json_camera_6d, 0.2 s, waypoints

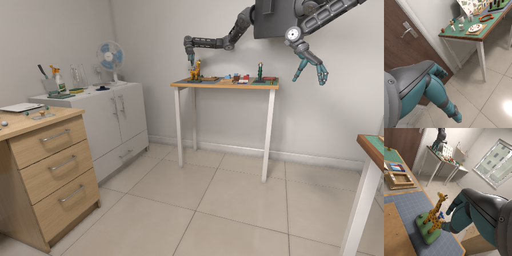R 3 -529 1725, 5 98 21, 13 20 -97, 11, tips 15 28 124, 15 65 125, 6 43 74, -10 40 66. L 536 -218 965, -5 94 34, -72 -27 64, 96, tips 15 12 123, 21 -106 124, 4 -106 125, -13 -107 122. Base. Camera 1063, -3 -94 -34
{"right": {"position": [0.003, -0.529, 1.725], "rotation": [0.990, -0.079, 0.115, 0.129, 0.204, -0.970], "gripper": 0.011, "thumb": [0.015, 0.028, 0.124], "index": [0.015, 0.065, 0.125], "middle": [0.006, 0.043, 0.074], "ring": [-0.010, 0.040, 0.066]}, "left": {"position": [0.536, -0.218, 0.965], "rotation": [-0.688, 0.216, -0.693, -0.724, -0.269, 0.635], "gripper": 0.096, "thumb": [0.015, 0.012, 0.123], "index": [0.021, -0.106, 0.124], "middle": [0.004, -0.106, 0.125], "ring": [-0.013, -0.107, 0.122]}, "base": [0.000, 0.000, 0.000]}

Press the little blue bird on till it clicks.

{"right": {"position": [-0.009, -0.547, 1.746], "rotation": [0.990, -0.078, 0.114, 0.128, 0.204, -0.970], "gripper": 0.035, "thumb": [0.015, 0.012, 0.124], "index": [0.015, 0.082, 0.125], "middle": [0.006, 0.043, 0.074], "ring": [-0.010, 0.040, 0.066]}, "left": {"position": [0.536, -0.218, 0.965], "rotation": [-0.688, 0.216, -0.693, -0.724, -0.269, 0.635], "gripper": 0.096, "thumb": [0.015, 0.012, 0.123], "index": [0.021, -0.106, 0.124], "middle": [0.004, -0.106, 0.125], "ring": [-0.013, -0.107, 0.122]}, "base": [0.000, 0.000, 0.000]}
